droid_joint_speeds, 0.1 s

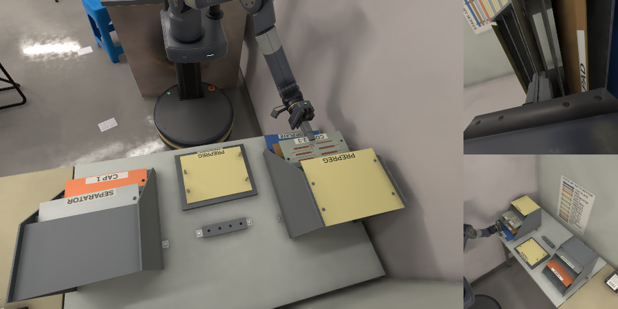R joints -37 73 63 45 -56 60, 725 335 154, 100 1 1, 1 0 -100, 0. Torso joints 524. Base. Camera 1041 -71 798, -42 17 -89, 22 97 8

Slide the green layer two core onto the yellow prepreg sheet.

[-0.24, -0.28, 0.71, 0.07, -0.42, 0.23, 1.00, -0.001, 0.000, 0.000, 0.00]
